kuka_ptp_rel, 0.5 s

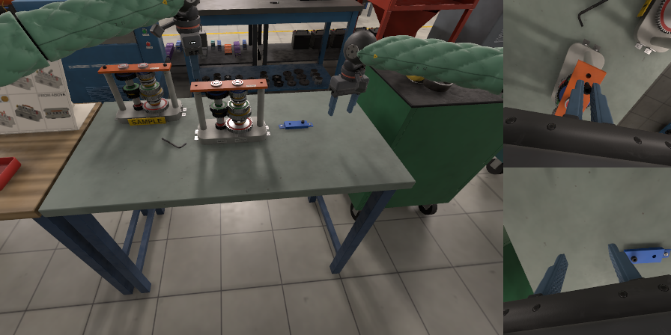R joints 92 54 -98 92 -89 83 -151, 845 -390 102, 0 0 -100, -16 99 0, 62. L joints 93 30 -85 84 -88 97 157, 886 90 238, 0 0 -100, 98 21 0, 12. Torso joints 634. Base. Head -6 45. Camera 146 -10 574, 69 -7 -72, -10 -100 0

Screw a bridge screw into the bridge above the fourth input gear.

L: PTP_REL {A1 -0.15, A2 0.51, A3 -0.28, A4 0.40, A5 -0.31, A6 0.03, A7 0.63}
L: GRIP(0.0)
